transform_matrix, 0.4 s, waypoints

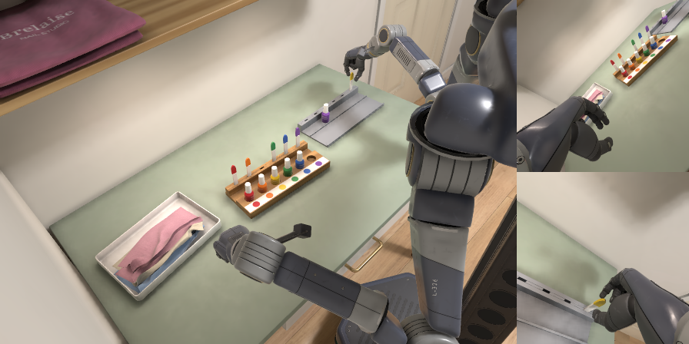R 508 -540 96, 9 -3 -100, 93 -36 10, 12, tips 15 28 125, 15 66 125, 7 44 74, -10 41 66, -21 39 60. L 394 348 158, 8 -4 -100, -86 50 -9, 21, tips 15 -28 124, 23 -65 125, 6 -65 125, -10 -40 66, -21 -39 59. Base. Camera 64 702 895, 43 -57 -70, -84 -53 -8
right matrix: 0.360 0.929 0.089 0.508 0.933 -0.358 -0.033 -0.540 0.001 0.095 -0.995 0.096; gripper: 0.012; thumb: 0.015 0.028 0.125; index: 0.015 0.066 0.125; middle: 0.007 0.044 0.074; ring: -0.010 0.041 0.066; little: -0.021 0.039 0.060
left matrix: -0.499 -0.863 0.077 0.394 -0.867 0.497 -0.039 0.348 -0.004 -0.087 -0.996 0.158; gripper: 0.021; thumb: 0.015 -0.028 0.124; index: 0.023 -0.065 0.125; middle: 0.006 -0.065 0.125; ring: -0.010 -0.040 0.066; little: -0.021 -0.039 0.059
base: 0.000 0.000 0.000

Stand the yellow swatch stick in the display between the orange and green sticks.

right matrix: 0.360 0.929 0.090 0.509 0.933 -0.359 -0.034 -0.539 0.001 0.096 -0.995 0.097; index: 0.014 0.067 0.125; middle: 0.007 0.044 0.073; little: -0.022 0.040 0.058
left matrix: -0.498 -0.864 0.078 0.393 -0.867 0.496 -0.044 0.348 -0.001 -0.090 -0.996 0.158; gripper: 0.022; index: 0.024 -0.066 0.125
